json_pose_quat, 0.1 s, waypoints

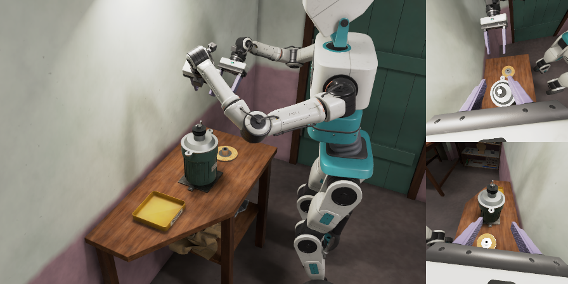R 522 -112 308, 29 68 -67, 92 -39 0, 82. L 538 104 450, 5 -60 -79, -97 14 -17, 62. Base. Camera 204 1543 1252, 17 -80 -58, -98 -20 -1
{"right": {"position": [0.522, -0.112, 0.308], "rotation": [0.224, -0.761, -0.505, -0.339], "gripper": 0.082}, "left": {"position": [0.538, 0.104, 0.450], "rotation": [0.181, 0.599, -0.734, 0.265], "gripper": 0.062}, "base": [0.000, 0.000, 0.000]}

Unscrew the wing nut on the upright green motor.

{"right": {"position": [0.522, -0.112, 0.307], "rotation": [0.226, -0.760, -0.506, -0.341]}, "left": {"position": [0.548, 0.106, 0.420], "rotation": [0.135, 0.606, -0.758, 0.200]}, "base": [-0.001, 0.000, 0.000]}
